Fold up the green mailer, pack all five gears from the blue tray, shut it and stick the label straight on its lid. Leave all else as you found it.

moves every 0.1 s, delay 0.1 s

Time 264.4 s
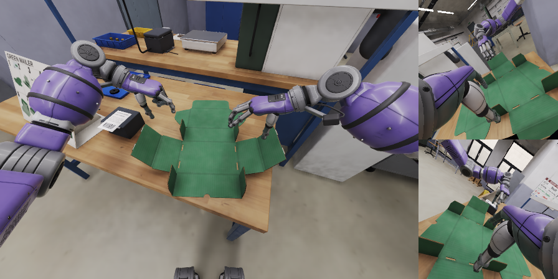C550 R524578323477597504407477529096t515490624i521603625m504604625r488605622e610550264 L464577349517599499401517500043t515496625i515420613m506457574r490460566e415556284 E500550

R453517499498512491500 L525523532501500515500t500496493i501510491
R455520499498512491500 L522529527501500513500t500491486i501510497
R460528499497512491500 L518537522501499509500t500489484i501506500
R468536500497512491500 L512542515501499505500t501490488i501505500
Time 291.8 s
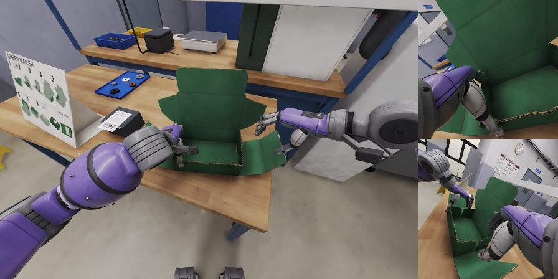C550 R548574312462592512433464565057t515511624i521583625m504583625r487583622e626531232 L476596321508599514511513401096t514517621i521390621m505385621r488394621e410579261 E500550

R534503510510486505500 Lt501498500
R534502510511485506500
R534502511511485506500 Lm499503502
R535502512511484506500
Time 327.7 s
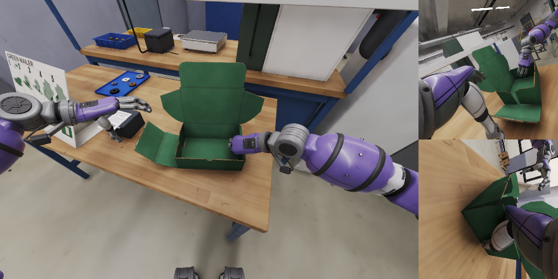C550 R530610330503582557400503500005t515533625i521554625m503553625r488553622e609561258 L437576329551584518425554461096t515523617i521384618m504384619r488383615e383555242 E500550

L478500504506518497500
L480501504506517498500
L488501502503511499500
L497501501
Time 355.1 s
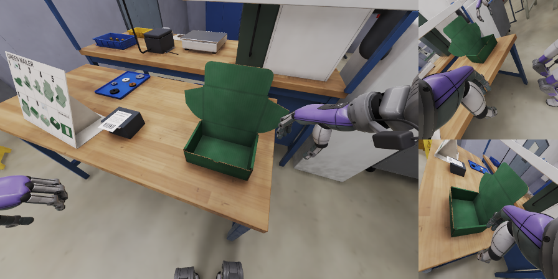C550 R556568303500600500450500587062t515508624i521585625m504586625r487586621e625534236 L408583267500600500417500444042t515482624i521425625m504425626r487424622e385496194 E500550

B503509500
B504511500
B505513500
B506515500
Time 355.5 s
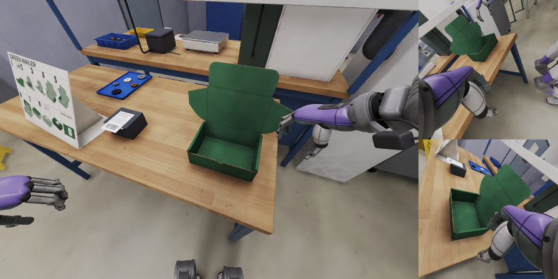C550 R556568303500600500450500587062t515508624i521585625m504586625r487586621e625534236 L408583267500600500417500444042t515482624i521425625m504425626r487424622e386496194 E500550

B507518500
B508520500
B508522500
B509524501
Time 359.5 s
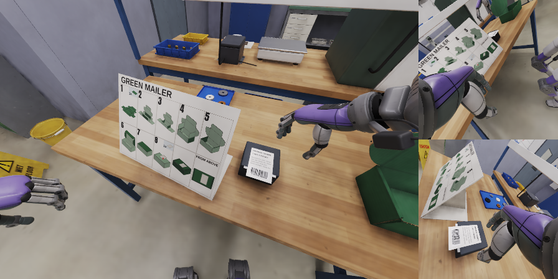C550 R556568303500600500450500587062t515508624i521585625m504586625r487586621e625534236 L408583267500600500417500444042t515482624i521425625m504425626r487424622e386496194 E500550

B505512501
B504510501
B503508500
B502506500
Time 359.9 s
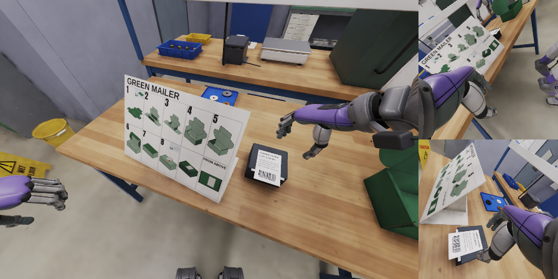C550 R556568303500600500450500587062t515508624i521585625m504586625r487586621e626534236 L408583267500600500417500444042t515482624i521425625m504425626r487424622e386496193 E500550

hold
hold
hold
hold
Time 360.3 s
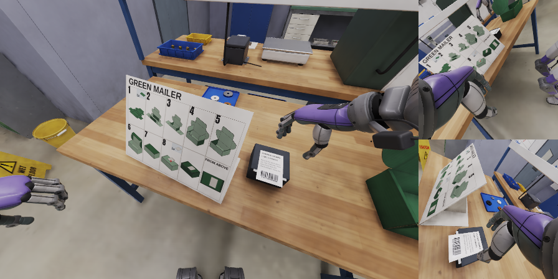C550 R556568303500600500450500587062t515508624i521585625m504586625r487586621e625534236 L408583267500600500417500444042t515482624i521425625m504425626r487424622e385496194 E500550

hold
hold
R502507522500504501500t500501500i500499500m500499500r500499500
R504514544500508502500
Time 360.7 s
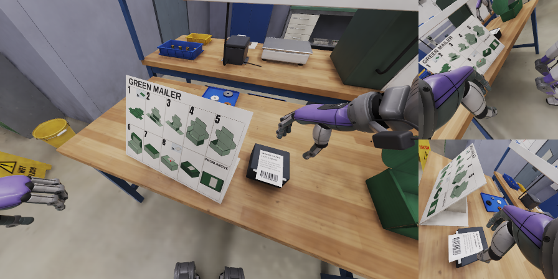C550 R556569307500600500452500588062t515508624i521585625m504585625r487586622e624537239 L408583267500600500417500444042t515482624i521425625m504425626r487424622e386496194 E500550

R503517554500510502500
R503516555501510502500
R501517555501510502500
R498517554501510502500
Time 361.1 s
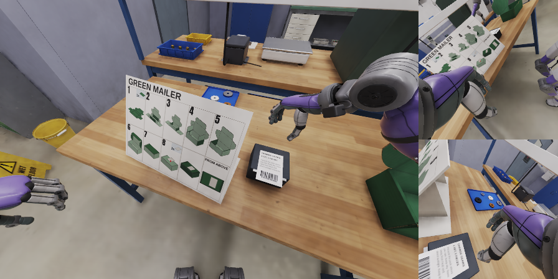C550 R557577332495600500467499594061t515509624i521584625m504585625r487585622e616551254 L408583267500600500417500444042t515482624i521425625m504425626r487424622e386496194 E500550

R492518553501510501500
R487518553501511501500
R481518550501511502500
R476518549501511502500e463510534
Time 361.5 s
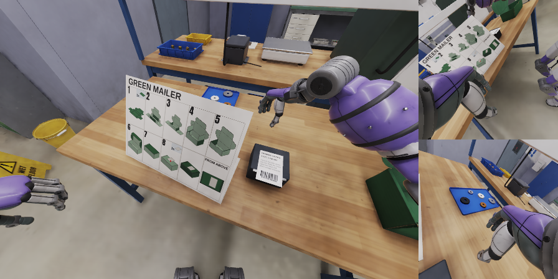C550 R552584351493600500480499598061t515509624i521584625m504585625r487585622e602559269 L408583267500600500417500444042t515482624i521425625m504425626r487424622e386496194 E500550

R473518546502510502500
R470518545502510502500
R468518544501510502500
R470516541501510501500
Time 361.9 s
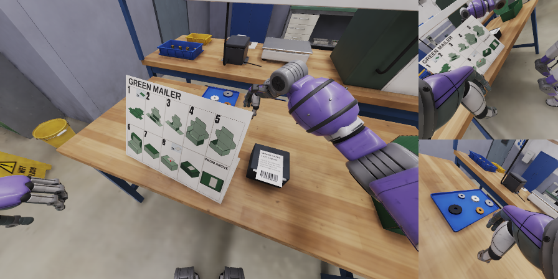C550 R540591370490599501494498600061t515509624i521584625m504585625r487585622e584561282 L408583267500600500417500444042t515482624i521425625m504425626r487424622e386496194 E500550

R481511526
R493504510502503500500
hold
hold
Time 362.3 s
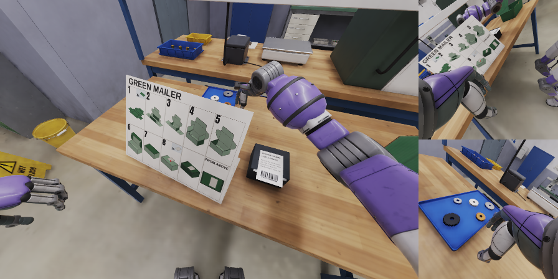C550 R535594377490599503500497600061t515509624i521584625m504585625r487585622e576561286 L408583267500600500417500444042t515482624i521425625m504425626r487424622e386496194 E500550

hold
R499500501
R494503505
R483508514
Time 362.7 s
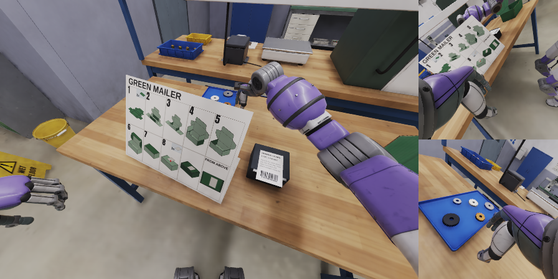C550 R534595378490599503500497600061t515509624i521584625m504585625r487585622e575561287 L408583267500600500417500444042t515482624i521425625m504425626r487424622e386496194 E500550

R475512520499500500500
R472514521
R476519518499500500500
R482527513
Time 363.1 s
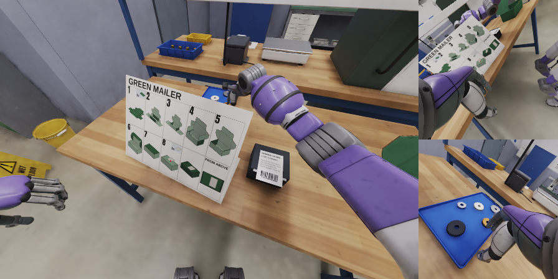C550 R524601386490599501500499600061t515509624i521584625m504585625r487585622e561558292 L408583267500600500417500444042t515482624i521425625m504425626r487424622e386496194 E500550

R490528507
R496522503
R499516500500501500500
R500513500
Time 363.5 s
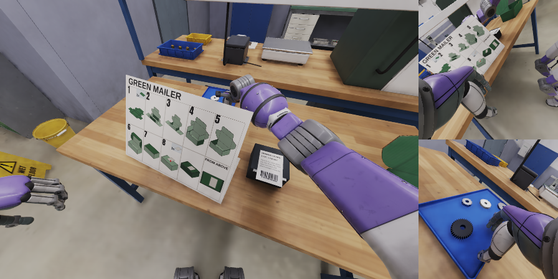C550 R521611387489599501500499600061t515509624i521584625m504585625r487585622e554558293 L408583267500600500417500444042t515482624i521425625m504425626r487424622e386496194 E500550

R501510500
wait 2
Rm501501501
Rm501502501
R501506498
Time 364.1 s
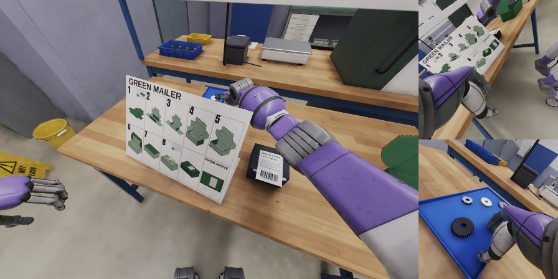C550 R521612388490599502501498600060t515509624i521584625m504583625r487585622e553558293 L408583267500600500417500444042t515482624i521425625m504425626r487424622e386496194 E500550

R502506497
R505506496
R508506494m500502501
R512506491m499501501
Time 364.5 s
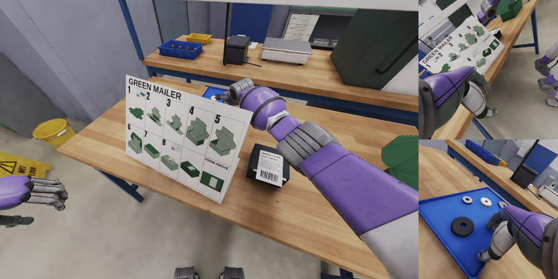C550 R522612387489599502500498600060t516510624i521584625m505585625r487585622e556560292 L408583267500600500417500444042t515482624i521425625m504425626r487424622e386496194 E500550

R515506488
R519506485t498498500e527510490
R523507483m499498501
R524506481t498497500
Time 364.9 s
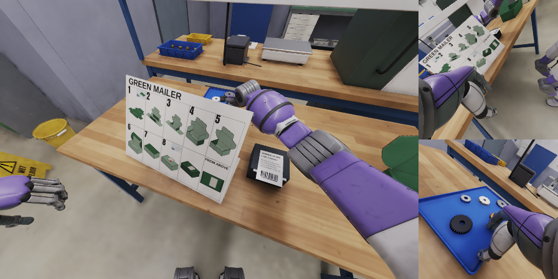C550 R528611383489599503500497600060t515511624i521584625m505587625r488586622e566564288 L408583267500600500417500444042t515482624i521425625m504425626r487424622e386496194 E500550

R525507481m498497500
R525507481t499497500
R526507481t499497500
R524506482m499498500
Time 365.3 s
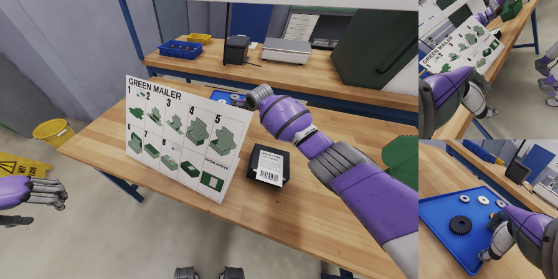C550 R537611376489599503500497600060t515510624i521584625m503585625r488586622e577567282 L408583267500600500417500444042t515482624i521425625m504425626r487424622e386496194 E500550

R522506483t499496500r499499500
R516506487m500498501
R509506493r499499500
Rt500497500m501498501
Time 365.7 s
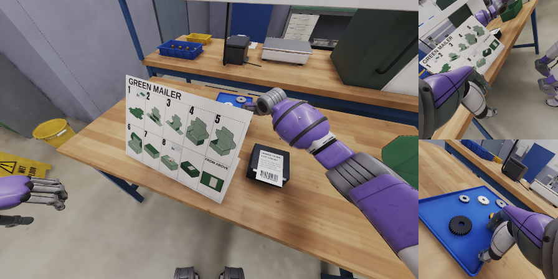C550 R543611370489599502500498600061t514509624i521584625m503584625r488585622e583568278 L408583267500600500417500444042t515482624i521425625m504425626r487424622e386496194 E500550

Rr499499500
hold
R503506497
R505506495
R509506493t500498500m501499500
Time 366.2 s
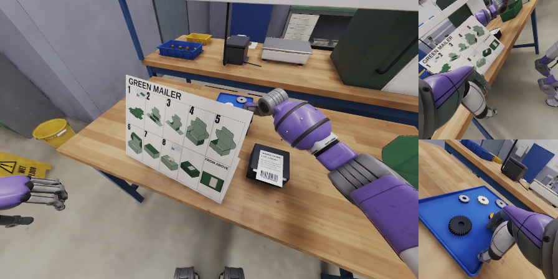C550 R544611370490599503500497600061t515508624i521584625m504584625r488585622e584568277 L408583267500600500417500444042t515482624i521425625m504425626r487424622e386496194 E500550

R512506490
R516506487498501500500t500499500
R521506484498502500500
R524506481499502500500
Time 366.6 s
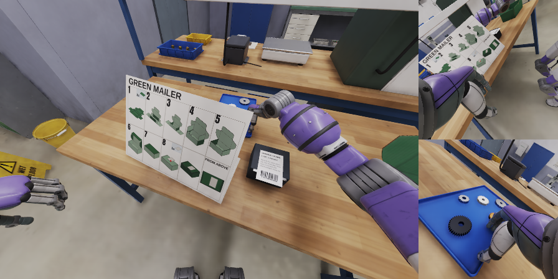C550 R549611366490599502501498600061t515508624i521584625m504584625r488585622e589569273 L408583267500600500417500444042t515482624i521425625m504425626r487424622e386496194 E500550

R528506479499503500500m500500501
R531506477e527496477
R533506475498502500500t500499501
R533506474498503500500
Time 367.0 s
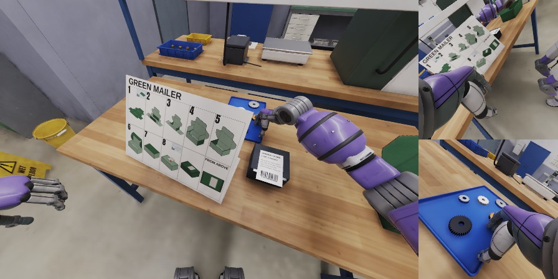C550 R562611356490599503503498600060t515509625i521584625m504584625r488585622e600567264 L408583267500600500417500444042t515482624i521425625m504425626r487424622e386496194 E500550

R534506473t500499500r498498500
R533507474499503500500i500499500r499499500
R531507475t500503500i500497500m500499500
R529506476498502500500t500509499i500494500m500497499
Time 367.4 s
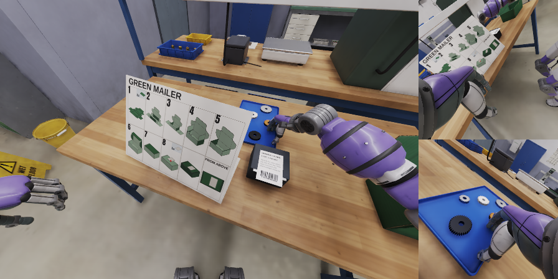C550 R573611347489599503506497600059t516509625i521583625m504584625r488586622e610564253 L408583267500600500417500444042t515482624i521425625m504425626r487424622e386496194 E500550

R527506479498502500500i500496500
R522506483499502500500t499505500i500499500m500499500r500499500
R518506486t499501500i500502500
R514506488t499499500i500503500
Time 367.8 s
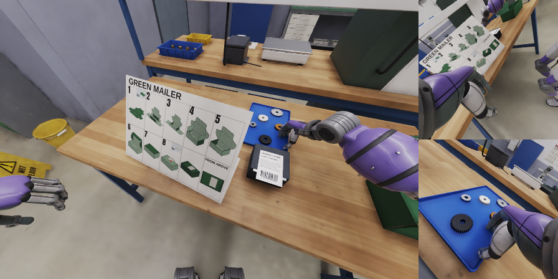C550 R582612340489599503508498600052t517515624i521581625m504583625r488588621e615559246 L408583267500600500417500444042t515482624i521425625m504425626r487424622e386496194 E500550

R510506491499501500500t498497500m500501500r499497500
R507506494i500502500
Rt498496500
hold
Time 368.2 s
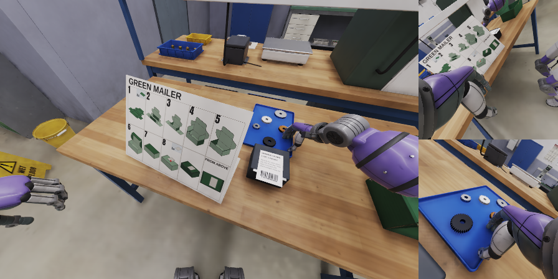C550 R584612339489599503508498600053t517514624i521583625m505582624r488588621e617558244 L408583267500600500417500444042t515482624i521425625m504425626r487424622e386496194 E500550

Ri500501500
hold
R502502498499498499500
R500497500499494499500t498496500
R499487502500493500500m500502501
R499475503
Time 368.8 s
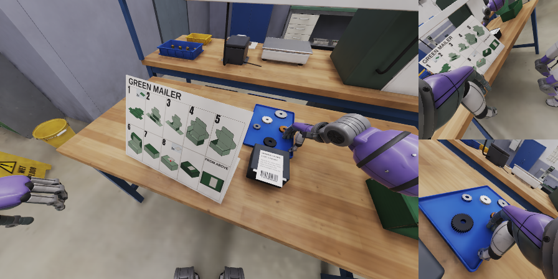C550 R584611338490599501503499600057t516512624i521584625m504583625r488586621e617556244 L408583267500600500417500444042t515482624i521425625m504425626r487424622e386496194 E500550

R500472508500502499500t499497500i500501500
R502478518499510497500t500498500
R503488526498515496500e485508527
R504495530498517496500e481509531
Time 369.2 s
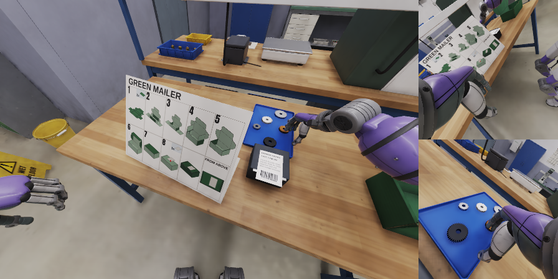C550 R585601345493600501513500599060t515509624i521584625m504584625r487585621e614557251 L408583267500600500417500444042t515482624i521425625m504425626r487424622e386496194 E500550

R504499532499518495500
R505501532499518495500
R504500525499513496500
R502500513500507497500
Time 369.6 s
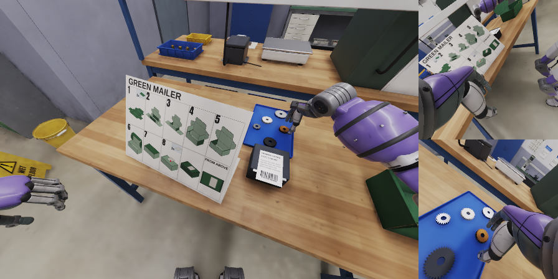C550 R587600357498600500535501594060t515509624i521584625m504584625r487585621e605560264 L408583267500600500417500444042t515482624i521425625m504425626r487424622e386496194 E500550

hold
hold
hold
hold
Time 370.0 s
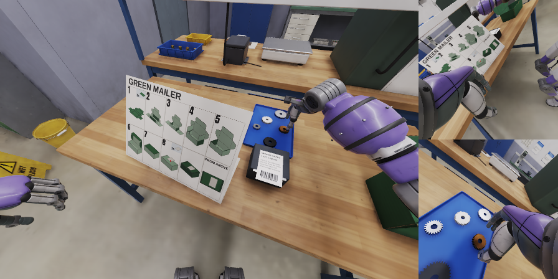C550 R587600358500600500538500593060t515509624i521584625m504584625r487585621e604560265 L408583267500600500417500444042t515482624i521425625m504425626r487424622e386496194 E500550

hold
Rt500498501i500503501m500501500r500498500
Rt500491501i501508501m500507501r500484496
Rt500484500i502516500m501514501r501462478
Rt500483499i502516499m502518500r502461459
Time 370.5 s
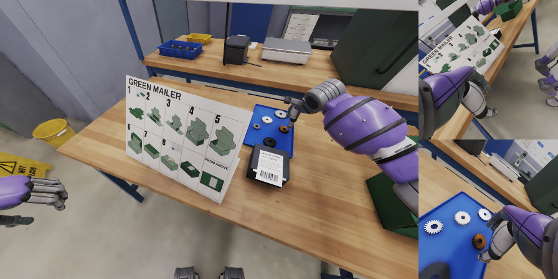C550 R587600358500600500538500593072t515503625i522591626m504589626r487573619e604560265 L408583267500600500417500444042t515482624i521425625m504425626r487424622e386496194 E500550

Rt500488498i501509499m502514499r503475457
Ri501504499m501508499r502492472
hold
Rr500500494
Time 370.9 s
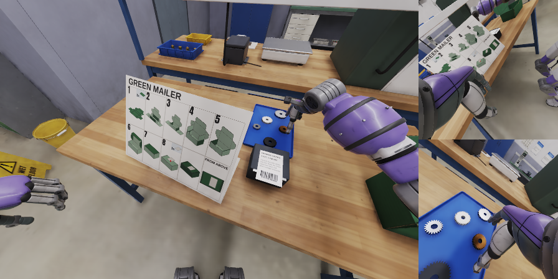C550 R587600358500600500538500593096t515488623i524604625m506606625r490539571e604560265 L408583267500600500417500444042t515482624i521425625m504425626r487424622e386496194 E500550

Rr500501496
R500500501i500501500e494509500
Re487519500
Re483523500
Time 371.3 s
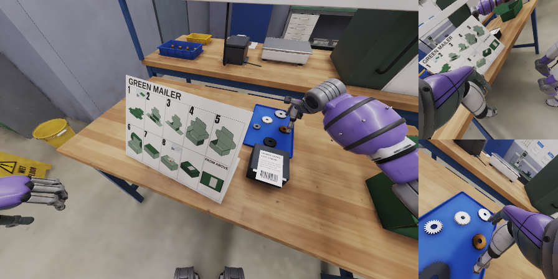C550 R587600359500600500538500593096t515488623i524605624m506606625r490540567e602564265 L408583267500600500417500444042t515482624i521425625m504425626r487424622e386496194 E500550

R500500500e480524500
Re478523501
Re476522502
Re475520503
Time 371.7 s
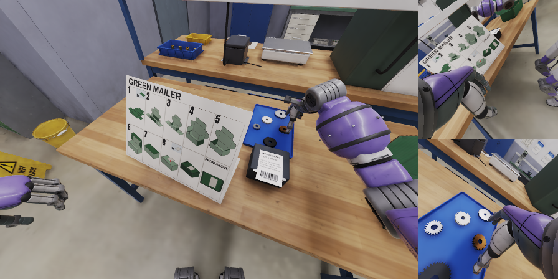C550 R587600359500600500538500593096t515488623i524606624m506606625r490540567e593574265 L408583267500600500417500444042t515482624i521425625m504425626r487424622e386496194 E500550

Re473518503
hold
Re492505501
hold
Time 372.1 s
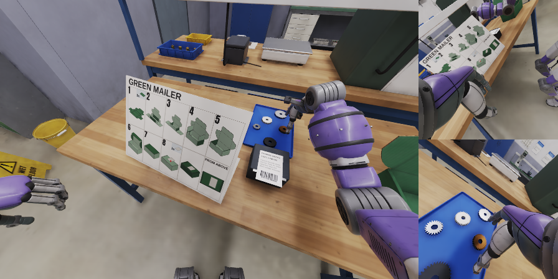C550 R587601359500600500538500593096t515488623i524606624m506606625r490540567e585579266 L408583267500600500417500444042t515482624i521425625m504425626r487424622e386496194 E500550

hold
hold
R500500500 E498500
E483498
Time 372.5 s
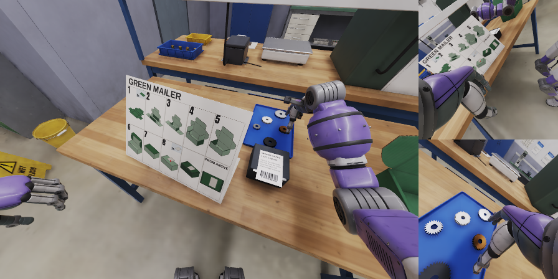C550 R587600359500600500538500593096t515488623i524606624m506606625r490540567e585579266 L408583267500600500417500444042t515482624i521425625m504425626r487424622e386496194 E500550

E454495
E418492
E389489
E371487
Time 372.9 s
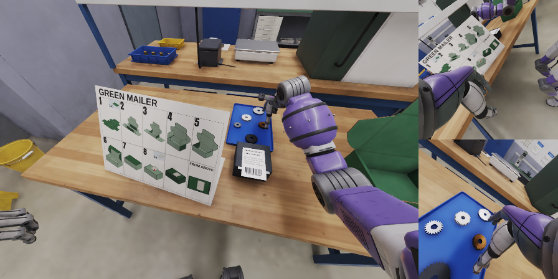C548 R537601380500600500504500600096t515488623i524606624m506606625r490540567e567580292 L400584232500600500441500419042t515482624i521425625m504425626r487424622e404497156 E480548

E370487
E383488
E412491
E448495
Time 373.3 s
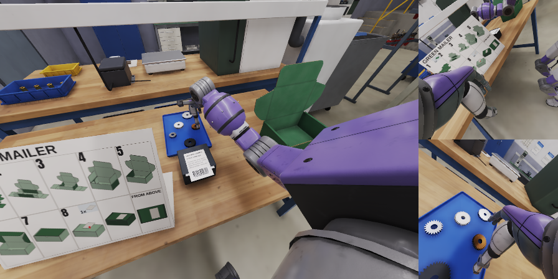C545 R464602379500600500458500591096t515488623i524606624m506606625r490540567e530581315 L409585185500600500485500401042t515482624i521425625m504425626r487424622e448498119 E453545

hold
hold
hold
hold
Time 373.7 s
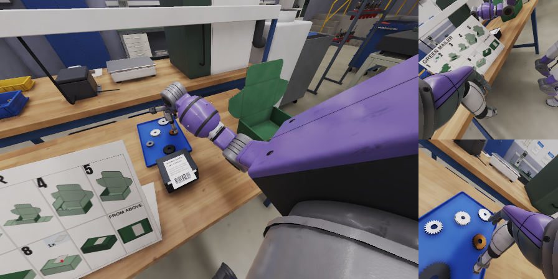C545 R456602377500600500453500588096t515488623i524606624m506606625r490540567e526581316 L412585181500600500490500401042t515482624i521425625m504425626r487424622e453498117 E450545

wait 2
R499502501t500504501i500493501m500496500
R498505503t500509501i500487501m500491500
R498506504t500511501i500486501m500488500
R498505503t500513500i500488500m500488500
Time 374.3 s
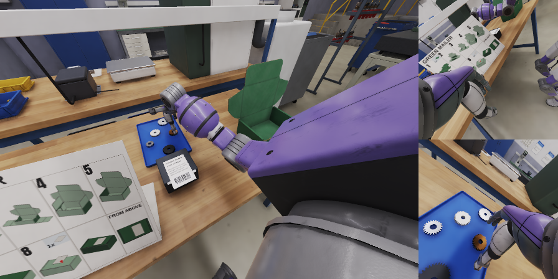C545 R455604378500600500453500588080t515498624i524591626m506595625r490540567e525581316 L412585181500600500490500401042t515482624i521425625m504425626r487424622e453498117 E450545

R499504502t500512500i500495500m500488500
Rt500505500i500496500m500494500
Rt500505500i500496500m500495500
Rt500504500i500499500m500499500r500500499
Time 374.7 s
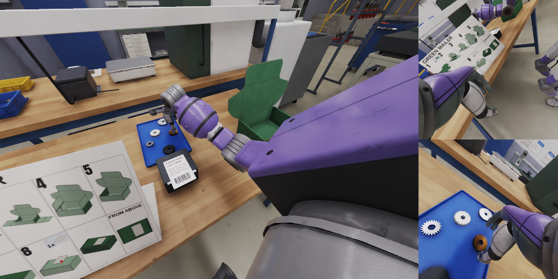C545 R455605378500600500453500588063t515508624i524585626m506586625r490540566e525581316 L412585181500600500490500401042t515482624i521425625m504425626r487424622e453498117 E450545

Rt500509500i500498500m500497500r500500497
Rt500501500i500499500m500499500r499500500
R500499500t500504500i500496500m500497500r499500500
Rt500497500i500499500m500499500r500500501
